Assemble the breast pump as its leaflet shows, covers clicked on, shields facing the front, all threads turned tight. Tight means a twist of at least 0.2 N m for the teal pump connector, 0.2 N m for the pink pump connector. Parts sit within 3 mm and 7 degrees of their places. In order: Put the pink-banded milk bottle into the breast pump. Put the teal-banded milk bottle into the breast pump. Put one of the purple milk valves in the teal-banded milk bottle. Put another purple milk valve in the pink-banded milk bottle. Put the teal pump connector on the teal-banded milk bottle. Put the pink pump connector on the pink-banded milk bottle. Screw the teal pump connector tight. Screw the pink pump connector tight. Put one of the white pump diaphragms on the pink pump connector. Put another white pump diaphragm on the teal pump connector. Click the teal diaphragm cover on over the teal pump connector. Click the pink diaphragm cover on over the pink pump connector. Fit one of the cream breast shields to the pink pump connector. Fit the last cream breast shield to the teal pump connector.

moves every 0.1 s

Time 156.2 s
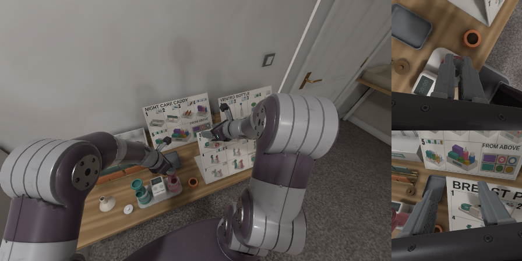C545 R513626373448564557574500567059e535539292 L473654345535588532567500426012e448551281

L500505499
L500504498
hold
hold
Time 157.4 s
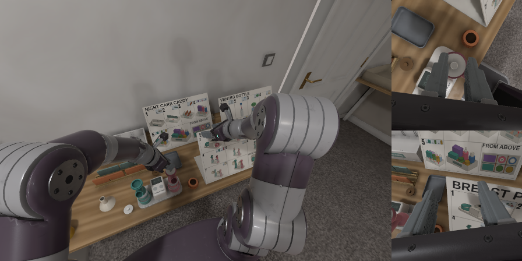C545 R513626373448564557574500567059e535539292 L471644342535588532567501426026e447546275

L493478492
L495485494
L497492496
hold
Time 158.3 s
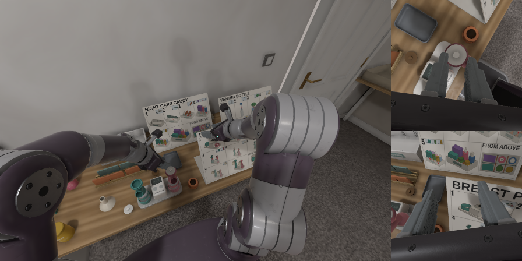C545 R513626373448564557574500567059e535539292 L466639339534588533568501427029e445542268

L460498484501492499508
L454499481501489499500
L451500480501488499509
L451500478501488500500
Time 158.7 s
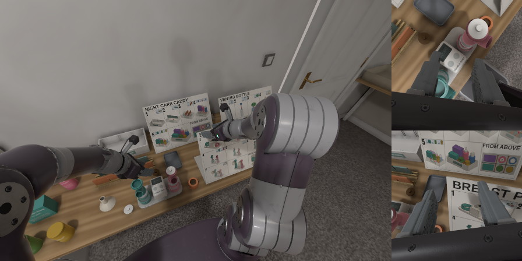C545 R513626373448564557574500567059e535539293 L447638332531586539578500437046e440541261

L452500475501487500509e492495482
Re500500501 L455501472501487500500e492492486
L459505471501487500504
L468516475501487500500
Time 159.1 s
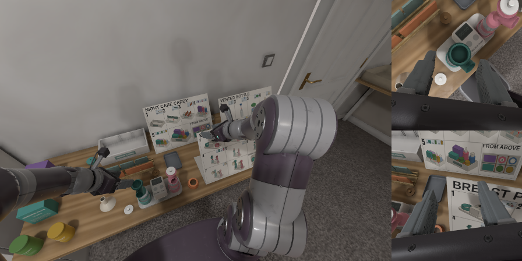C545 R513627373448563557574500567059e535540293 L428640321525585547588501452059e437539254

L476527480501487500500
L484539486502488500500
L490547490502488500500
L492552491501487500500
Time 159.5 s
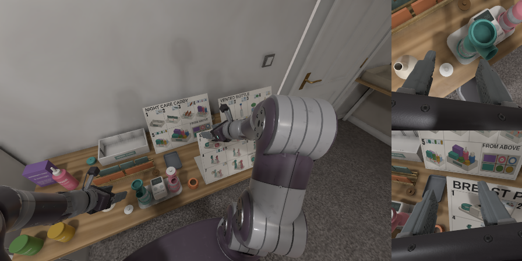C545 R513627373448564557574500567059e535540293 L421655315517583553595500469059e432548257

L492552491501488500500
L492550491501490501500
L493545492501492501500
L495535493501494501500
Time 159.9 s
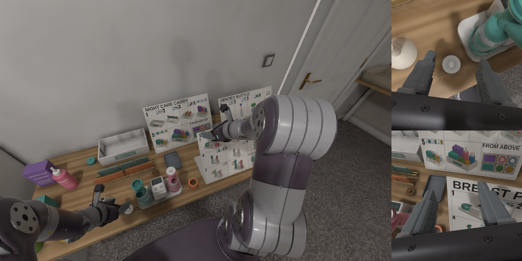C545 R513627373448564557574500567059e535540293 L418677312510582556599500483059e427565261

L497523495500496501500
L498510497500498501500
hold
L500500499
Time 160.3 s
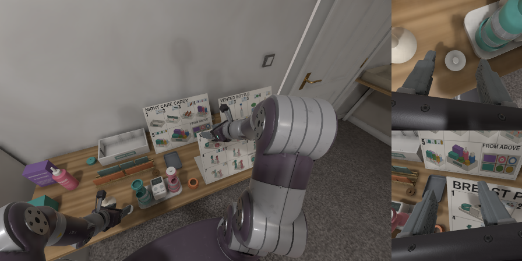C545 R513627373448564557574500567059e535540293 L417683311508582557599501486059e426570261

hold
hold
L501503503500500500495
L502508507e496507511
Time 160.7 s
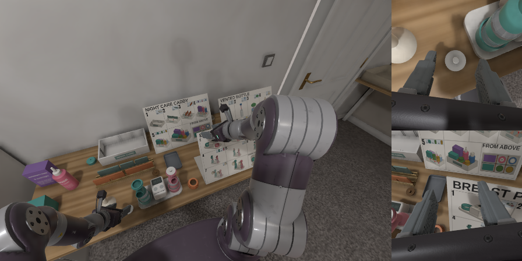C545 R513627373448564557574500567059e535540293 L417684311507582557599501486054e426571262

L503514511500500500495e493512517
L502518513e492516520
L502519510500500500495e492517519
Re500500499 L501518506e493516515
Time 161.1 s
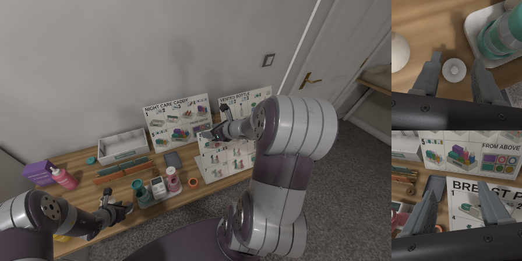C545 R513626373448564557574500567059e535540292 L418690316508582557599500486044e423576270

L500515502501500500495e493514511
L500511499
L500507499500499500495
L500504499e496503506
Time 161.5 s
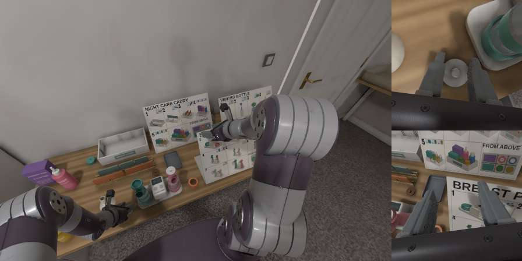C545 R513626373448564557574500567059e535540292 L418696317508582557599500486034e421581273

L500502499500500500495e496501505
L500500499e498500502
Le500500500
L500499499500500500495
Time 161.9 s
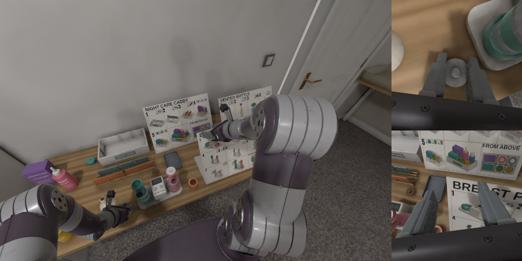C545 R513626373448564557574500567059e535540293 L418697317508582557599500486029e420581274

hold
L500499500500500500495
hold
L500499499500500500495
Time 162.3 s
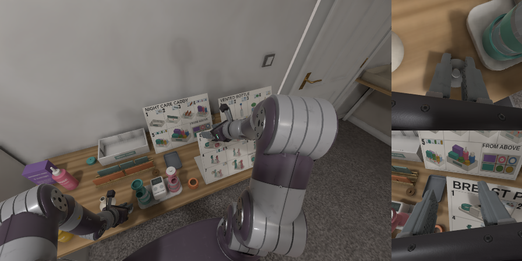C545 R513626373448564557574500567059e535540293 L418697317508582557599500486019e420581275

hold
L501499499500500500496
hold
L500500500500500500497
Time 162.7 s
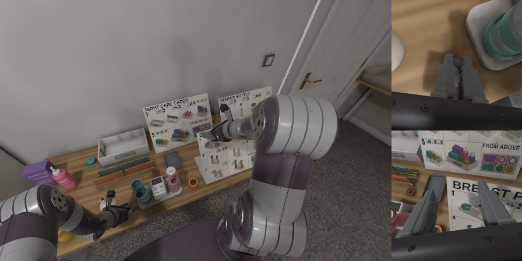C545 R513626373448564557574500567059e535540293 L418697317508582557599500486012e420581275

hold
L500500499500500500497
L500500499500500500497
L500500499500500500497
L500500499500500500497
L500500499500500500497
L500499499500500500497
L500494499500500500497
L500487500500500500497
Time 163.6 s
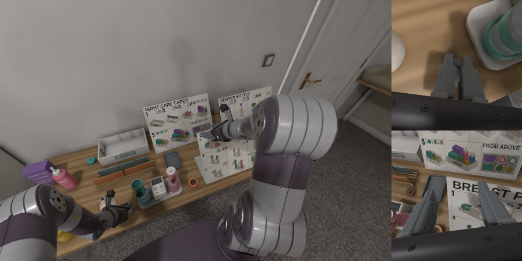C545 R513626373448564557574500567059e535540293 L418695317508582557599500486012e420580274

L501476500500502500505
L502465500500505500500
L504457500500509500500
L505451500500513499500
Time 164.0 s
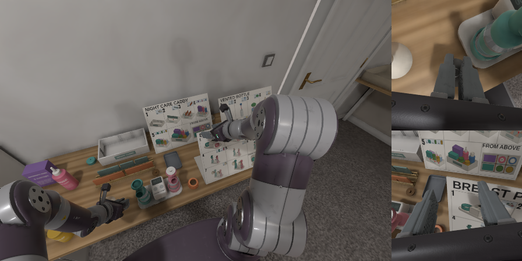C545 R513626373448564557574500567059e535540293 L419680317512582556597501478012e423568270

L505448501500516499500
L505447501500518499500
L505447500500518499500
L506449499500518499500
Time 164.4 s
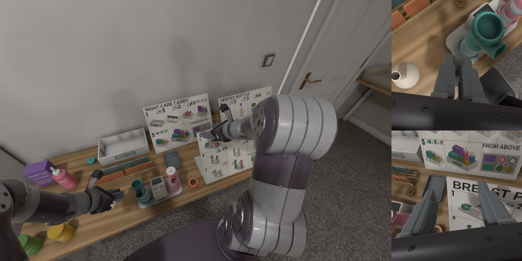C545 R513626373448564557574500567059e535540293 L421657317525582551589501454012e425550264

L510455500500516499500
L514463501500514499500
L515477502500510499500
L513488502500506499500
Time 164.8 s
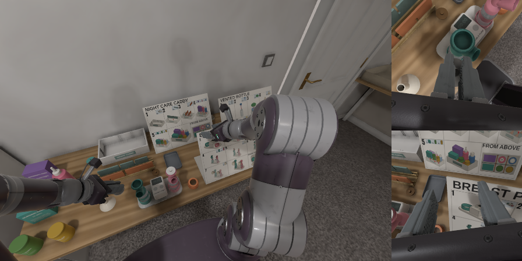C545 R513626373448564557574500567059e535540293 L426644318534582546580501440012e431541258

L508495501
hold
hold
L500499500
L501500501
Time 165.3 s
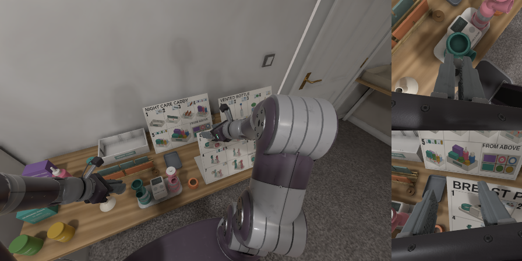C545 R513626373448564557574500567059e535540293 L428643318535582546579500439012e432541258

L504502504
L509504509
L515508516
L519512521500500500500
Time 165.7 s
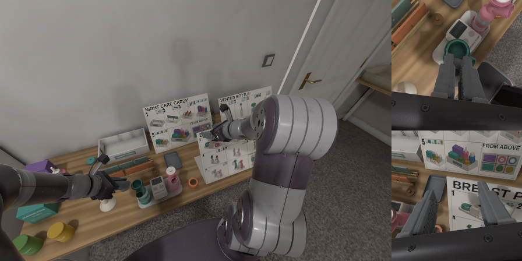C545 R513626373448564557574500567059e535540293 L431645322535582545579500439012e432542262

L518513520
L514514515
L507513507
L502510501
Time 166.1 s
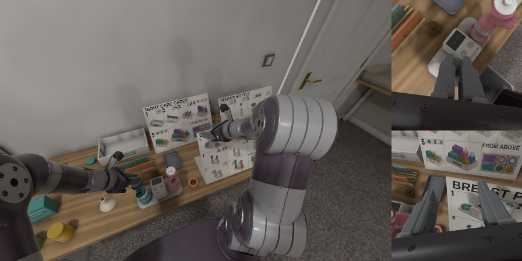C545 R513626373448564557574500567059e535540292 L437652329535582545579500439012e432546269

L500508499
L500507499
L500505499
L500503500
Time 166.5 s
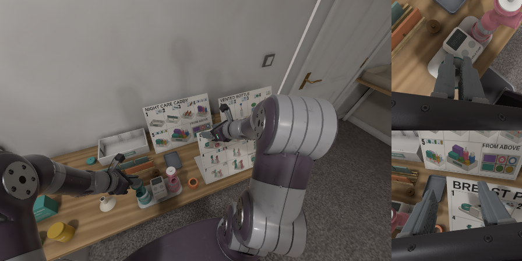C545 R513626373448564557574500567059e535540293 L437655329535582546579500439012e431548271

hold
hold
hold
L500502499499500500514
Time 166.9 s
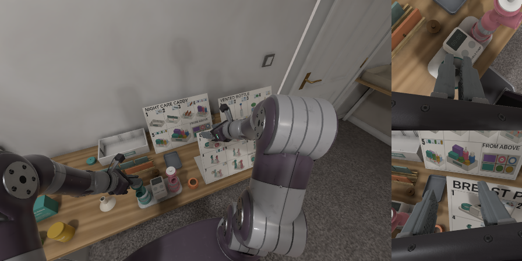C545 R513626373448564557574500567059e535540293 L437655329535582546579500439012e431548271

L500501499
L499496500
L499491498
L498484496501500500500
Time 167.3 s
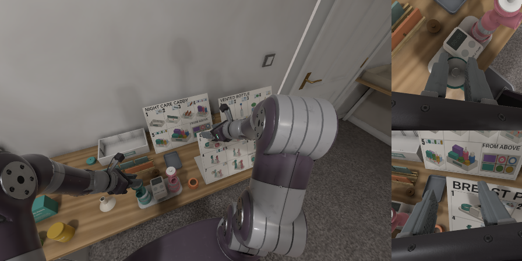C545 R513626373448564557574500567059e535540292 L437653329535582545579500439026e431547270

L497478494
L494473491
L493473489
L493477491
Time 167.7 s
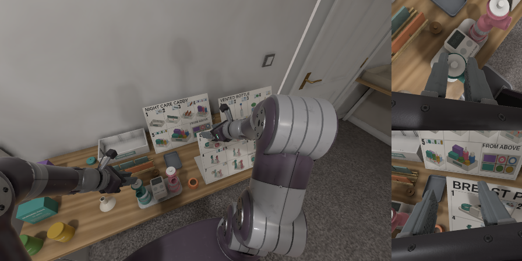C545 R513626373448564557574500567059e535540293 L435643326535582546579501439026e434541261

L495485493
L497492496
hold
hold
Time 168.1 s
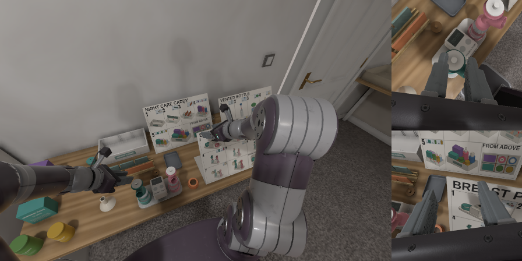C545 R513626373448564557574500567059e535540293 L433639324535582546579500439026e435539258

hold
L494502503500499500500
L485506509501496500500
L474510517501492499500
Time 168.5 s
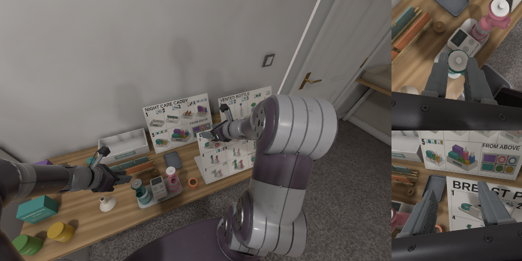C545 R513626373448564557574500567059e535540293 L430640326534582547581500441026e432540261

L464513523502489499513
L458516526502487499500
L455517527502485499515
L454517528503483500500
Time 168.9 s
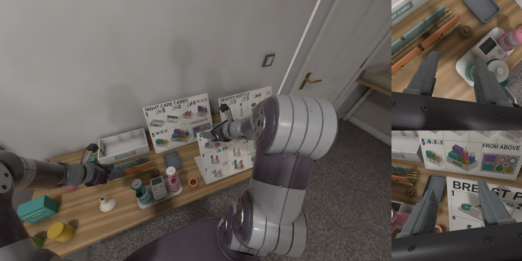C545 R513626373448564557574500567059e535540292 L413647337527580554590499456052e423547270

L454516528503483500513
L454516528503483500500
L454516528504482500513
L453516528504482501500
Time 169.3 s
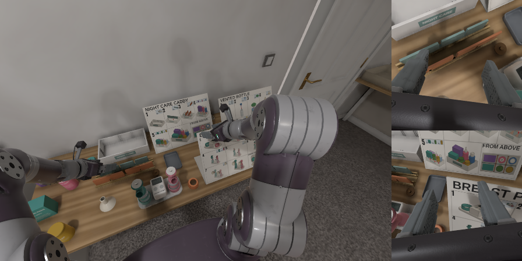C545 R513626373448564557574500567059e535540292 L394655349514577562598499479078e413556279

L453516527503483501504
L453516527503483501500
L453515528504482501500
L453515527504482501500
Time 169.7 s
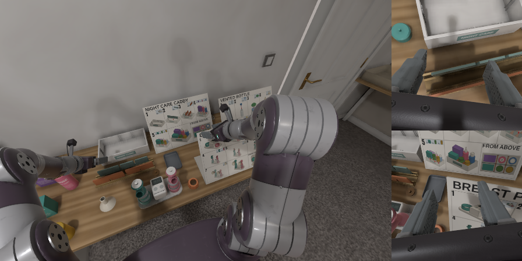C545 R513626373448564557574500567059e535540292 L374662361498575566600500503082e405568287

L453515527503483501500
L453515527503483502500
L454515527503484502500
L456515526503486501500
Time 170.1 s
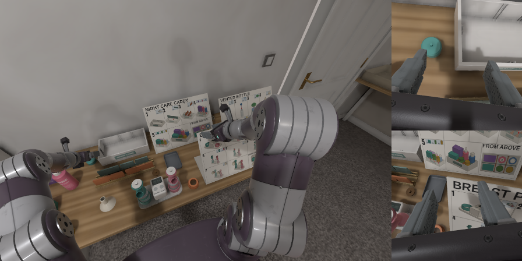C545 R513626373448564557574500567059e535540292 L354670373482573566596500527082e399582295

L460513524503489501500
L469509518502493502500
L479505512
L490501507501498501500
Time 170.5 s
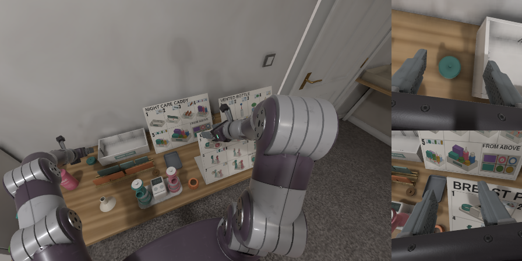C545 R514626373448564557574500567059e536540292 L341675380474571565593500537082e394595299

hold
hold
L500498500
hold
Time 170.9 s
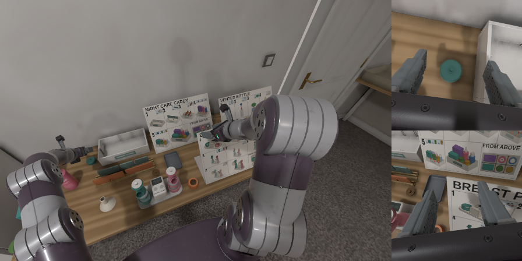C545 R513626373448564557574500567059e535540292 L340675381473571565593500538082e394596299

hold
L500504500500500500497
L500510502500500500493
L499519504
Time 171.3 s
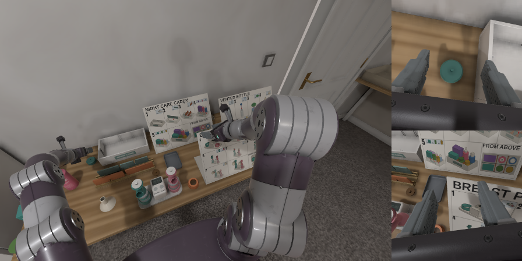C545 R513626373448564557574500567059e535540292 L339677382474571565593500538075e393599300

L498525506501500501495
L497528506
L497528506500500500496
L498525504
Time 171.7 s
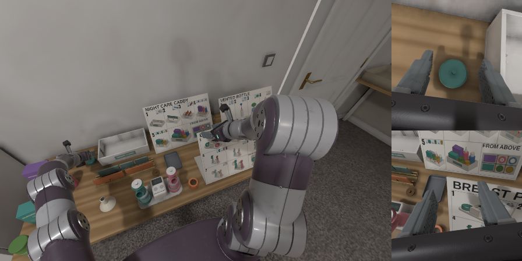C545 R514626373448564557574500567059e535540292 L338689385473571565593500538066e393613301

L499522502
L499516501
L501513499
L501508499
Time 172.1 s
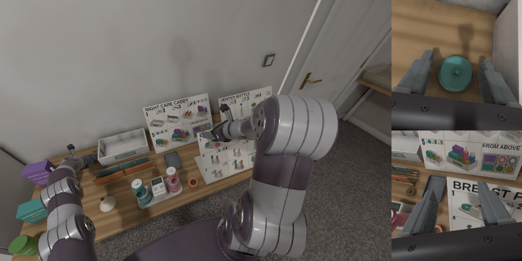C545 R514626373448564557574500567059e535540292 L338697385474571565593500538066e393625300

L501504500
hold
hold
hold
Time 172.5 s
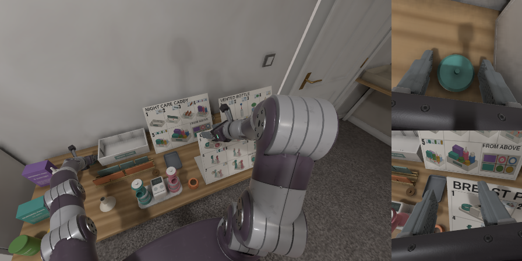C545 R514626373448564557574500567059e535540292 L338699386473571565593500538066e394627300

L500498498500500500460
L500499498500500500460
L501499499500500500460
L501499499500500501490
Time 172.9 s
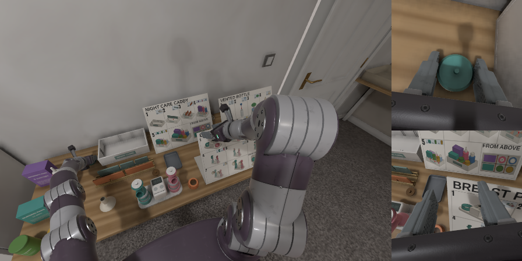C545 R514626373448564557574500567059e535540292 L337698386473571565593500538049e394627300

L501499499501500501490
L501499498501500500490
L501499498
hold
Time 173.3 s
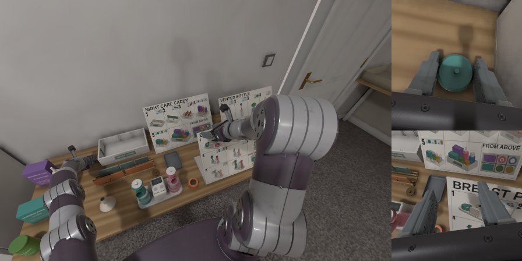C545 R513626373448564557574500567059e535540292 L337698385473570566593500538049e393627300

hold
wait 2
L501493499
L502486499
L504475497500501500500
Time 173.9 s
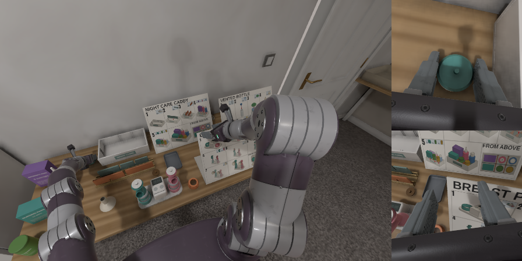C545 R514626373448564557574500567059e535540292 L338696386473570566593500538049e393623301

L507466494499502500500
L512457490499504500500
L517453486500507500500
L519452484500509499500
